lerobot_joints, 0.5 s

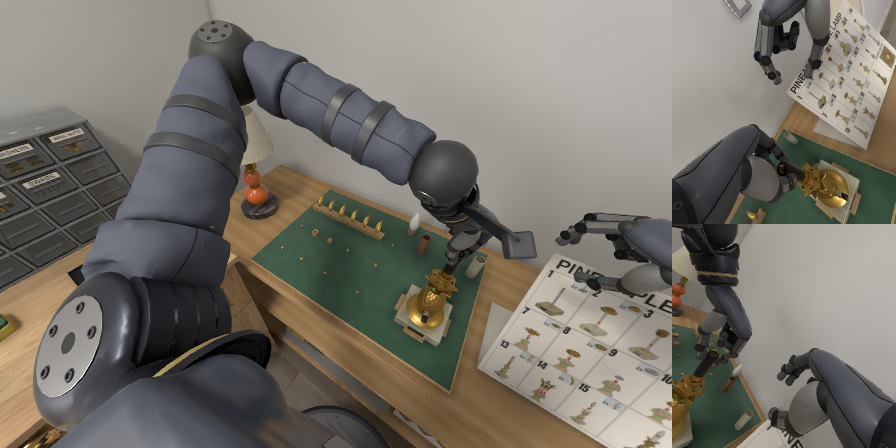R joints 113 62 -107 129 57 -27 48, 503 -94 328, 36 35 -86, 61 61 50, 39, tips 15 20 124, 24 74 125, 6 75 125, -10 40 66, -22 39 60. L joints 121 35 -110 126 73 -58 71, 456 43 266, 1 1 -100, -89 46 -1, 6, tips 16 -33 124, 16 -63 125, 7 -45 69, -10 -42 62, -22 -41 56. Torso joints 658. Base. Camera 113 51 612, 55 44 -71, 63 -78 0
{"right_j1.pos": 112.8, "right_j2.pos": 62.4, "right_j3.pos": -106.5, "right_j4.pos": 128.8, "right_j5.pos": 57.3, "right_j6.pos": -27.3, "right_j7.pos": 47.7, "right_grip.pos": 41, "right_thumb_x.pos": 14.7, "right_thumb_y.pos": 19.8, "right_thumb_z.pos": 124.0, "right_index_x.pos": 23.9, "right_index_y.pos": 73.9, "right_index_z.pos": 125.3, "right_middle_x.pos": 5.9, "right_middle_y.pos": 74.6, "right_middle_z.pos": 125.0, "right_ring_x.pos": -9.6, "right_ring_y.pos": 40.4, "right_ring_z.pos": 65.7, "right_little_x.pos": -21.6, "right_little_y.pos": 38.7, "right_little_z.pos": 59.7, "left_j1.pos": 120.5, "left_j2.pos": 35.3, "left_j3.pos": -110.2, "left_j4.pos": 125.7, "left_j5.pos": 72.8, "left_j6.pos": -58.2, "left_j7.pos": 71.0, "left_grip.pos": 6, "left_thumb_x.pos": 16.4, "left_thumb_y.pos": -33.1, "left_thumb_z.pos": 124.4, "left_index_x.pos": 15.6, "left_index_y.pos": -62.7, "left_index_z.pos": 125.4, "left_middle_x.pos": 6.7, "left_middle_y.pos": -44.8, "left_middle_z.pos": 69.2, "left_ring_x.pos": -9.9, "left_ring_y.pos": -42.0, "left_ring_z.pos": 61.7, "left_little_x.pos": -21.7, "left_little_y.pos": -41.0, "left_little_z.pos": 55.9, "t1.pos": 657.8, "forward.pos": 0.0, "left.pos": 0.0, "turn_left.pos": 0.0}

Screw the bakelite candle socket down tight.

{"right_j1.pos": 112.8, "right_j2.pos": 62.3, "right_j3.pos": -106.5, "right_j4.pos": 128.7, "right_j5.pos": 57.3, "right_j6.pos": -27.2, "right_j7.pos": 47.7, "right_grip.pos": 41, "right_thumb_x.pos": 13.9, "right_thumb_y.pos": 20.3, "right_thumb_z.pos": 124.1, "right_index_x.pos": 23.9, "right_index_y.pos": 74.4, "right_index_z.pos": 125.3, "right_middle_x.pos": 5.9, "right_middle_y.pos": 74.4, "right_middle_z.pos": 125.0, "right_ring_x.pos": -9.7, "right_ring_y.pos": 40.4, "right_ring_z.pos": 65.8, "right_little_x.pos": -21.5, "right_little_y.pos": 38.8, "right_little_z.pos": 59.7, "left_j1.pos": 120.5, "left_j2.pos": 35.3, "left_j3.pos": -110.3, "left_j4.pos": 125.6, "left_j5.pos": 72.8, "left_j6.pos": -58.1, "left_j7.pos": 70.9, "left_grip.pos": 0, "left_thumb_x.pos": 11.1, "left_thumb_y.pos": -49.1, "left_thumb_z.pos": 120.5, "left_index_x.pos": 20.5, "left_index_y.pos": -48.4, "left_index_z.pos": 120.5, "left_middle_x.pos": 6.6, "left_middle_y.pos": -44.9, "left_middle_z.pos": 68.5, "left_ring_x.pos": -9.9, "left_ring_y.pos": -42.0, "left_ring_z.pos": 61.8, "left_little_x.pos": -21.1, "left_little_y.pos": -41.0, "left_little_z.pos": 55.0, "t1.pos": 657.8, "forward.pos": 0.0, "left.pos": 0.0, "turn_left.pos": 0.0}
